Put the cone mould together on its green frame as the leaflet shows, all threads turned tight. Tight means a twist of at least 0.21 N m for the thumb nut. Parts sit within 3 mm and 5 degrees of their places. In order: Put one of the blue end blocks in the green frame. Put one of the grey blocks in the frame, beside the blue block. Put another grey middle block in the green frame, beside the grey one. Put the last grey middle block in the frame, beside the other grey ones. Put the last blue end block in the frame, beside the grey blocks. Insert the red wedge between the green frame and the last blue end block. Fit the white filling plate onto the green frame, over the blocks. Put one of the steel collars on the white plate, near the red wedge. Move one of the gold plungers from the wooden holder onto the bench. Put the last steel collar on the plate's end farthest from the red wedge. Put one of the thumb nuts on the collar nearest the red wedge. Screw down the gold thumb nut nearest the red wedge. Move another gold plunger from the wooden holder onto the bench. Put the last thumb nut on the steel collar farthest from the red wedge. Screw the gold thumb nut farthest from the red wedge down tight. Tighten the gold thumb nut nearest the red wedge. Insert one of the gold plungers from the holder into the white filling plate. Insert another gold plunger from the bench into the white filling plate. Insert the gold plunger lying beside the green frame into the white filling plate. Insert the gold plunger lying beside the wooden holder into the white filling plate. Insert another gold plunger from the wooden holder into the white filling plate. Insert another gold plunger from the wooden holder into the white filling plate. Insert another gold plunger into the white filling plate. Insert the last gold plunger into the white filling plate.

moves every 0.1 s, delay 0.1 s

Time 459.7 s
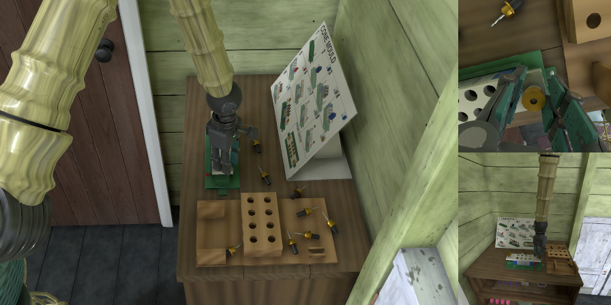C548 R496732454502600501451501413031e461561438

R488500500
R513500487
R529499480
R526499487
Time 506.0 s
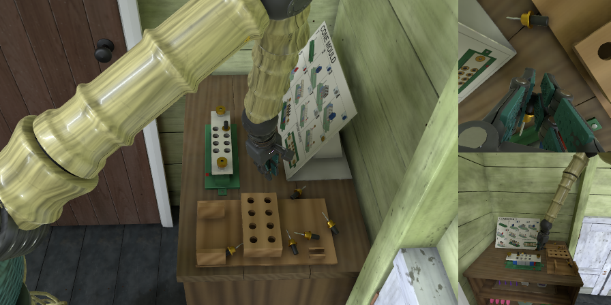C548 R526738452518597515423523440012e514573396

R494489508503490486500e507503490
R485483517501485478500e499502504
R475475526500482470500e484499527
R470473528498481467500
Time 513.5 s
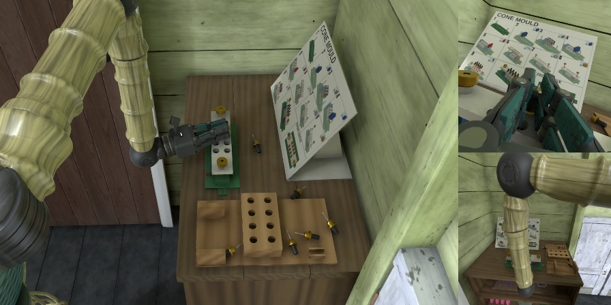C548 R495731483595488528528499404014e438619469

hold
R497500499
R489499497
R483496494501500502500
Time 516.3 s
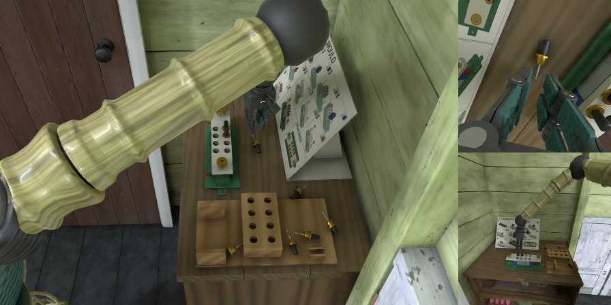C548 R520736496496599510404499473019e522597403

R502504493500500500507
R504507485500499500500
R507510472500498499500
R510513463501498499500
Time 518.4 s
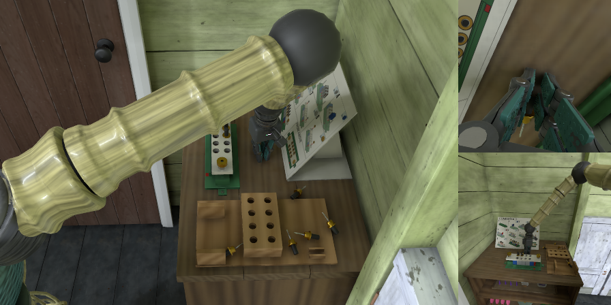C548 R524752480497599510405500470012e527603398

R499495500
R499487499
R500479498502496497500
R499473497504490492500e492470496
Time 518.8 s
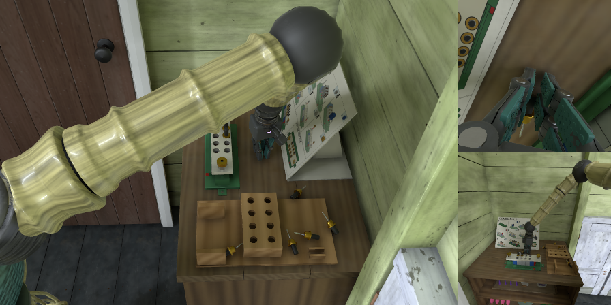C548 R524749480497599510405501469012e527601396

R497474497505487488500
R495480498505488487500
R494486499504490488500
R495488499504490488500
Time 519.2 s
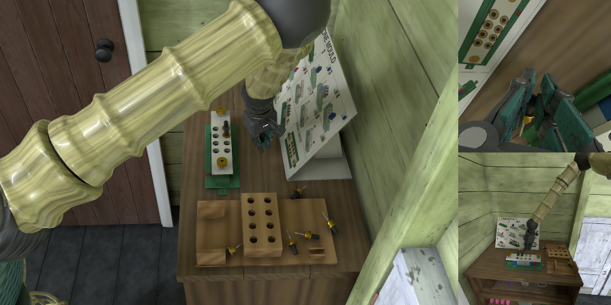C548 R523740478511598518413519454012e520586399

R496488497504490488500e476476516
R494486496504490487500e498490494
R493485496504489485500e511500482
R493483499505488483500e512502482
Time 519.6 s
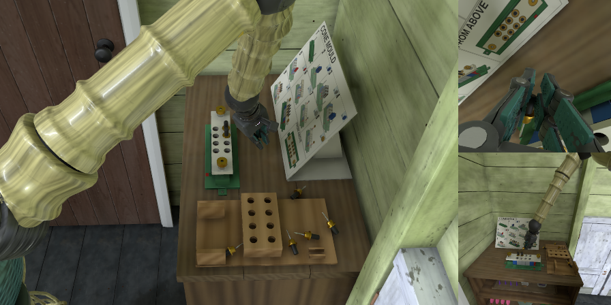C548 R521734477526593526426537444012e512576405

R492483500504488482500e509503487
R487478500504485476500e501499498
R482473498503482469500
R478470498502482464500
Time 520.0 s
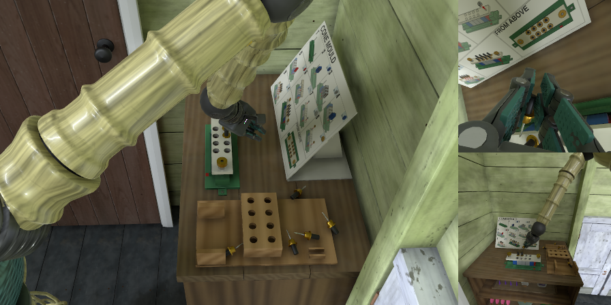C548 R517726476547580538455559433012e514576400

R476471498500484462500
R476476499497487462500
R476480499495489463500
R478486498494492464500
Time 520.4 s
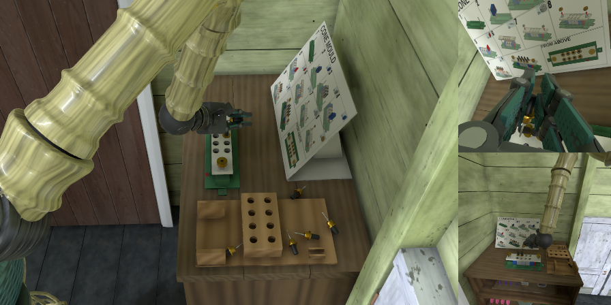C548 R507714475572548550507567426012e499573419

R479490498492494464500e435525564
R480495498490496463500e434535561
R482501498487498461500e432546558
R484508499485501462500e435553551
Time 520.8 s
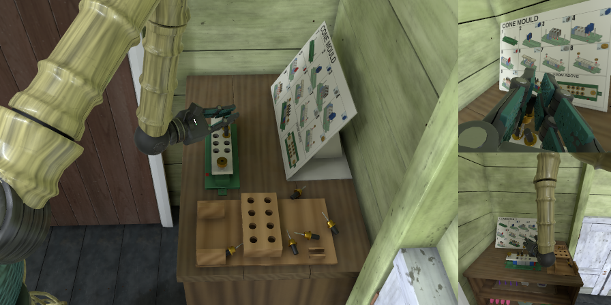C548 R499710475583514554544543421012e472581446

R488514499484503466500e445553540
R494518499485503474500e458547528
R498524498490502486500e465540520
R500527499496501495500e469535515
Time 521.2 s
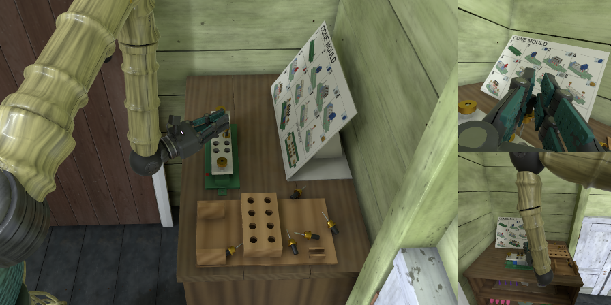C548 R495716475585489552552503415012e449602463

R499524499499501499500e475527511
R499518500e487519506
hold
hold
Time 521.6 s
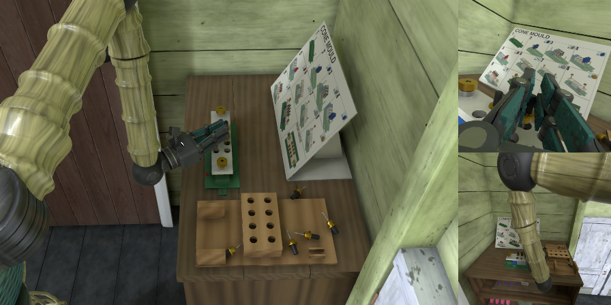C548 R494725475585487551552500414012e439614468

hold
R499500500
hold
hold
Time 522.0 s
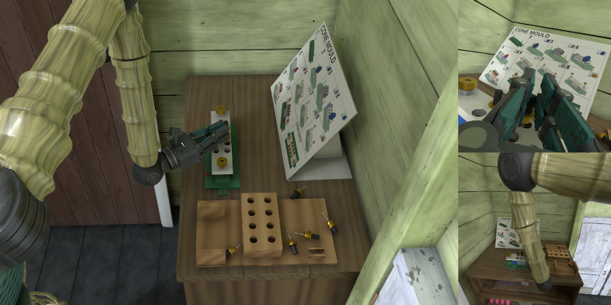C548 R495725475585488551552500414012e439615468

R501501499
R502503499
R502504499499500499500
R502504500
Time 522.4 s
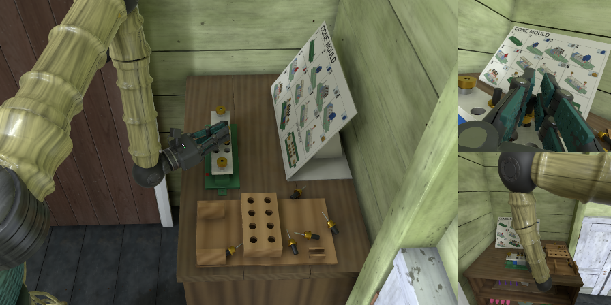C548 R495726475585488551552500414012e439616468

R501504500
R500504500
R500505499
R500505500
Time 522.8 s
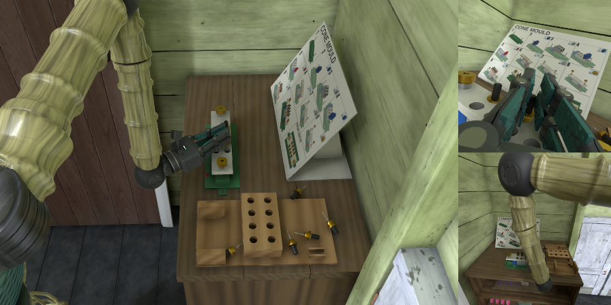C548 R496728475585488551552499414012e439618469

R500505500
R499504500
R499503500
hold
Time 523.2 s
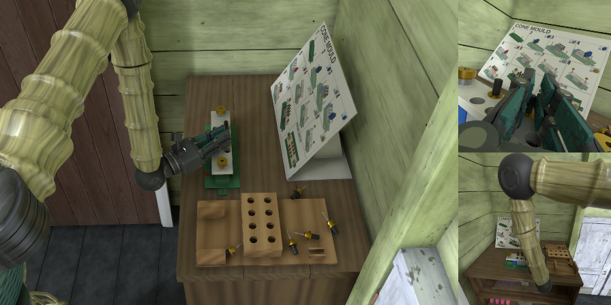C548 R496730475585487551552499414012e439620469

R500500500500500500500
hold
R500500500500500501500
hold
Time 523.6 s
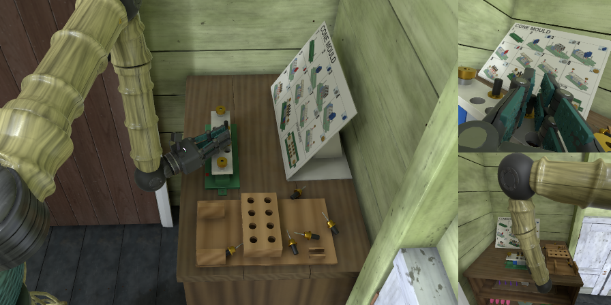C548 R496730475585487551552499414012e439620469

hold
hold
R500500500500500500518
hold
hold
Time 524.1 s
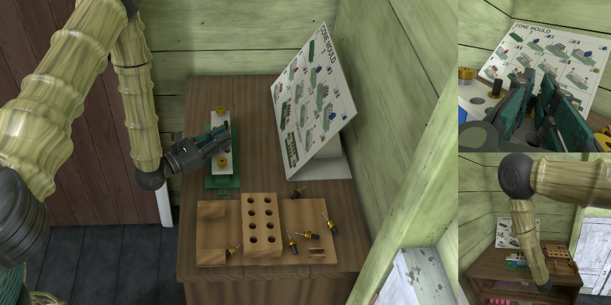C548 R496730475585487551552499414015e439620469

hold
R499500499
R494499496
R487498492
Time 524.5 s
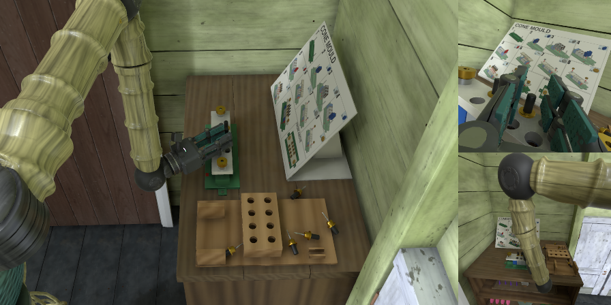C548 R495730474585487551552499414030e439620469

R485494490501501503500
R488488490503501506500
R503478492508504515500e524459488
R519471494513508524500e545436476
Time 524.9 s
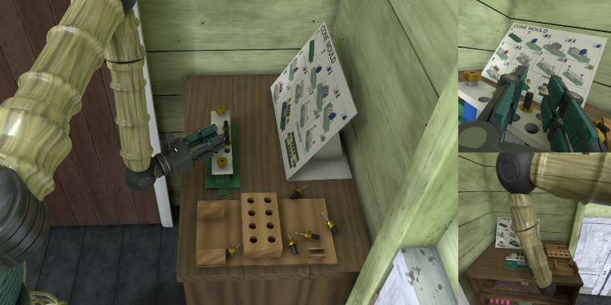C548 R490726470586492550550506414030e437616469

R531473492516512530500e537427471
R536481489517515533500e514431472
R535490486518519533500e500440476
R533497484518522532500e500449477
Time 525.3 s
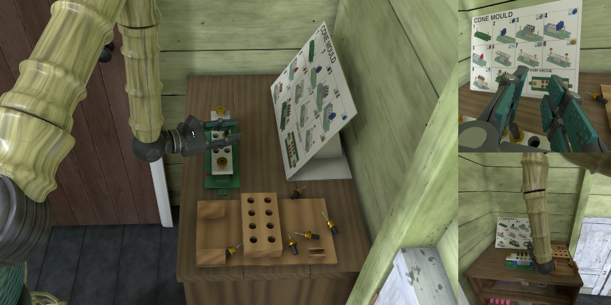C548 R504717466591521534522545414030e450589458

R532503482516525530500e524457470
R533507481515528529500e554463457
R533510482515530527500e567472451
R531511483514532524500e565481451
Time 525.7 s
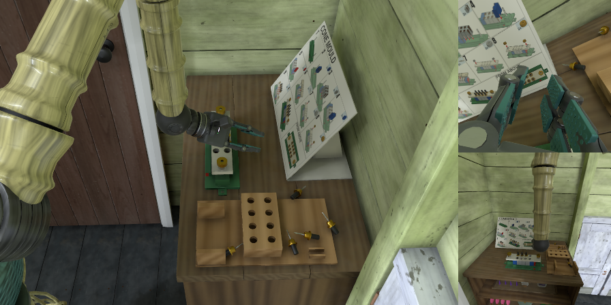C548 R517719458584554510467564431030e461570445

R528510484512534522500e558489454
R526510485509535520500e554497457
R527510486507536518500e553505458
R527511486506538516500e555515458
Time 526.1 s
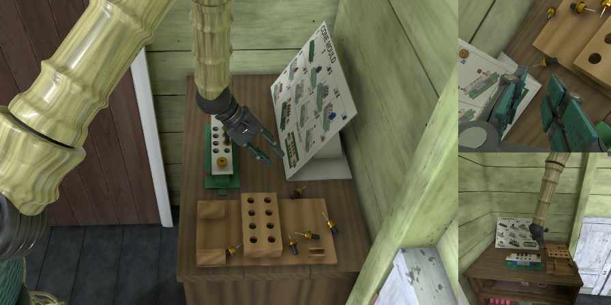C548 R529724451561577484422556471030e486565425

R527511487503539515500e555523459
R525510488500540513500e551531464
R522509490497538511500e542535472
R520508491495535509500e532535482
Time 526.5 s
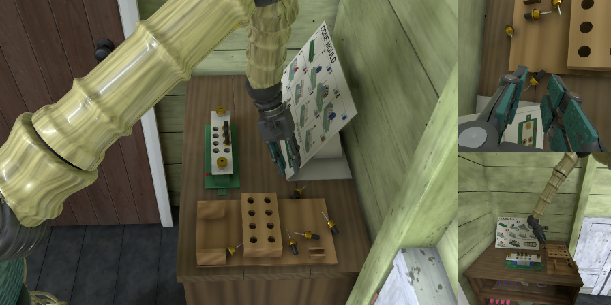C548 R540728446527588461411538524030e509574408

R516505494495527506500e521528490
R509503496496518504500
R503501497498509502500
hold
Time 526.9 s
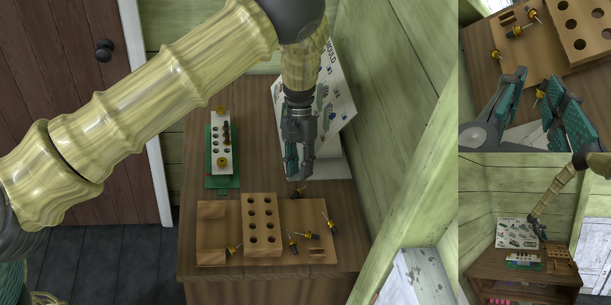C548 R546731444503587450421532552030e519586402

R499499500
hold
hold
hold
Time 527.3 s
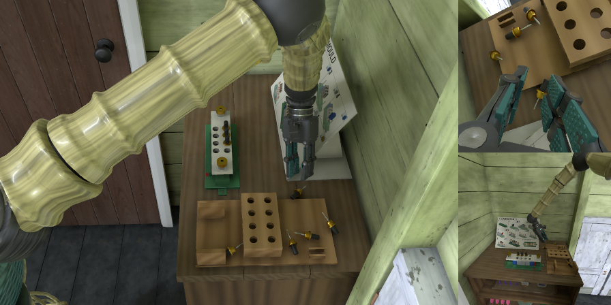C548 R546731444503587450421532552030e519587402

hold
R498499500
hold
hold
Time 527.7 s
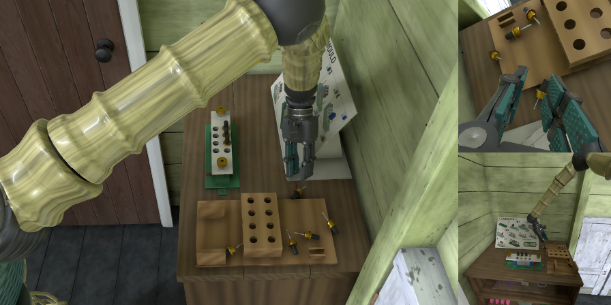C548 R546731444503587450421532552030e519587402

hold
R498502499504501500495
R497505496509502500500
R495511491517504501500
R492517487524505502500
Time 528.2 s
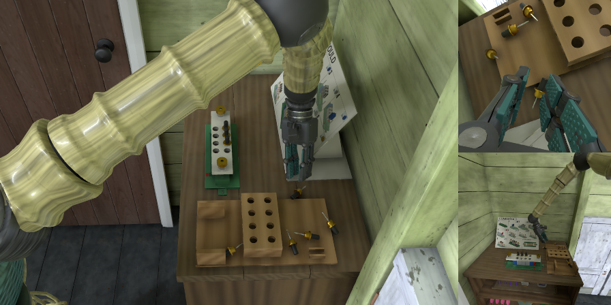C548 R545732443502590456422529555025e520586398

R489522483527506503500e525500438
R489524484525506503500e523506442
R491526490517504502500e516512467
R495526496508502501500e509515492
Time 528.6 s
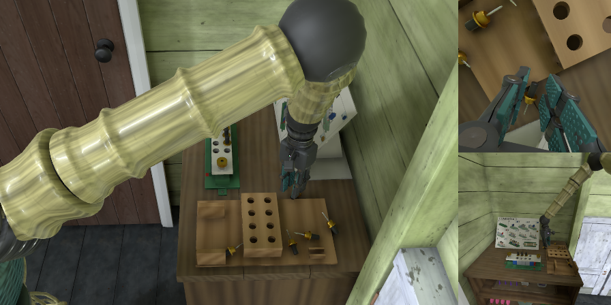C548 R542741437498599489427505568025e529586376

R497521499
R499513499
R499505499
R499501499
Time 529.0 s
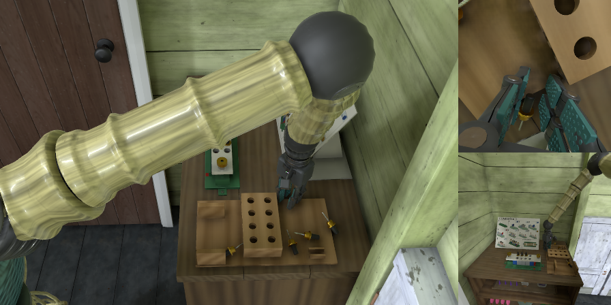C548 R541750436497600496428500569025e532591375

hold
hold
hold
R499499500500500500483
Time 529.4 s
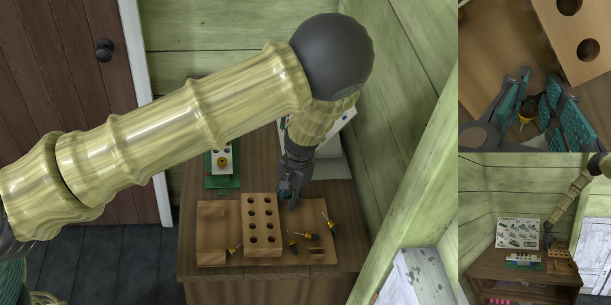C548 R541751436497600496428500569025e532591375

hold
hold
hold
R500498500
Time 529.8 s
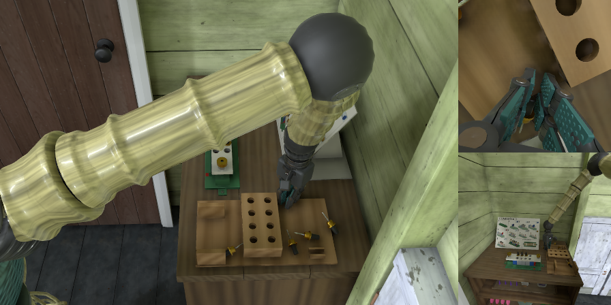C548 R541751436497600496428500569012e532591375

R500491500
R500483501500499499500
R500477500502495493500
R501474498504491486500e471456526
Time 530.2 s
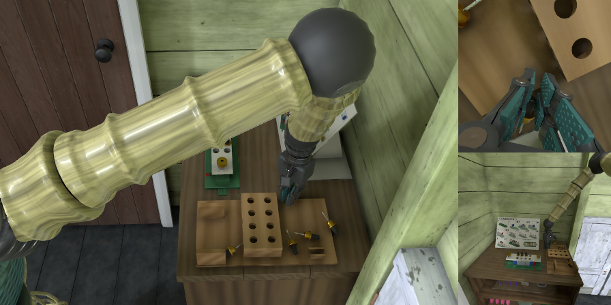C548 R541746436498600497427501568012e531588374

R500477497503488485500e468459531
R498482496501487487500e472470528
R499487495500487488500e479479520
R501488495501487488500e489485504
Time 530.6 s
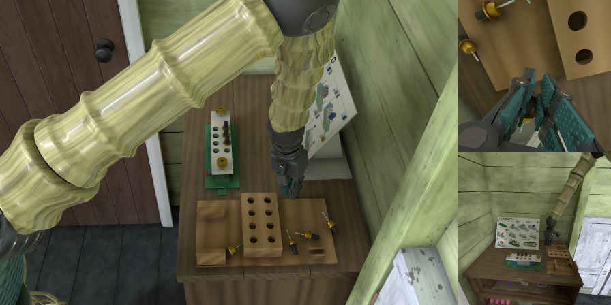C548 R541737434519598502418515555012e519572385

R499488495500485487500e500492489
R496485496498481484500
R493482498497478481500
R488481502495474479500
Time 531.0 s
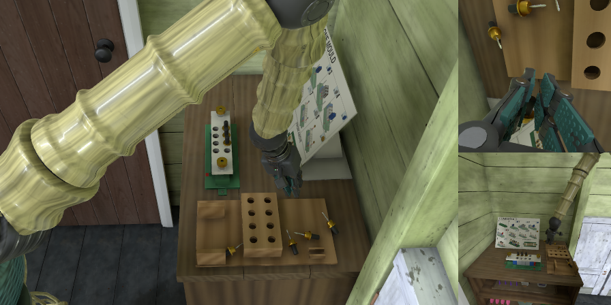C548 R541732432538592507412534533012e517568383

R482480506491470476500
R477480510487469474500
R472482515484471474500e456493569
R470484518483474475500e451498573
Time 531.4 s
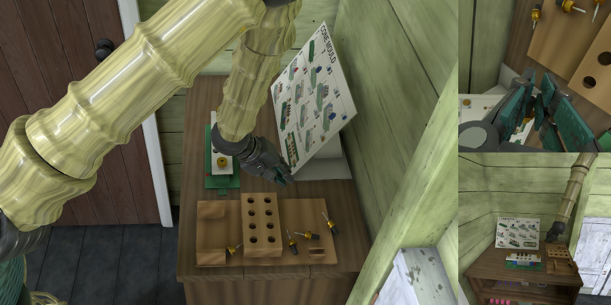C548 R533723435562576516424564488012e512565391

R470486519483478477500e458505560
R472487519483481479500e456507555
R472487522480481477500e452511556
R466487529476480474500e462518548
